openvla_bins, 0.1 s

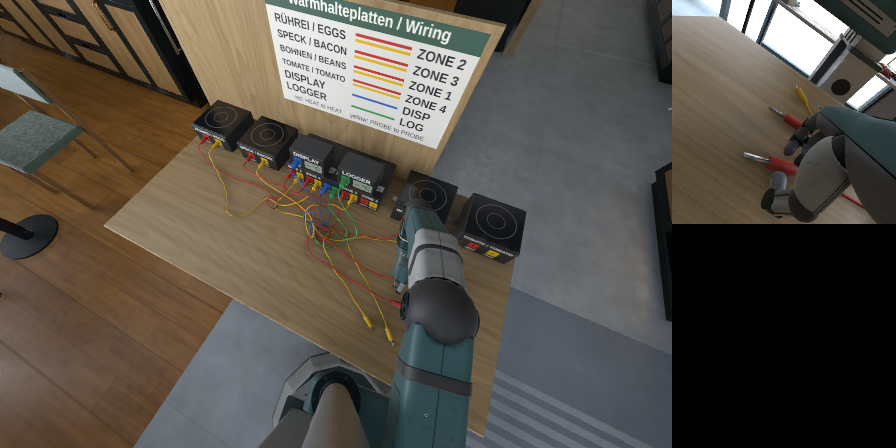R 208 175 787, 16 54 83, -46 78 -42, 14, tips 17 27 106, 17 68 107, 6 43 75. Base. Head 108 62. Camera 1579, 0 -47 -88

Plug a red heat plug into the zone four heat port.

128 129 130 128 128 128 21 128 130 128 128 126 128 128 128 128 128 128 128 128 128
